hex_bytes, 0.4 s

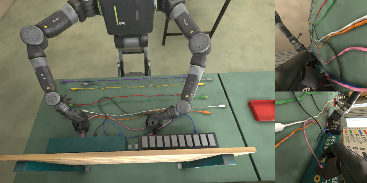R -317 748 188, 4 69 -72, 100 -1 5, 9, tips 15 30 124, 15 64 125, 6 43 74, -10 41 66, -21 39 60. L 50 779 211, -37 66 -65, 88 2 -48, 11, tips 15 -28 124, 15 -66 126, 6 -44 74, -10 -40 66, -21 -39 59. Base. Camera 809, -3 87 50, 100 3 0

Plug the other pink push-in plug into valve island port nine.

800800800800800800E718008008008008008008008008008008008008008008007C382086E7D87677E8D837FD80E7FF800800800800800800800800800800800800800800800
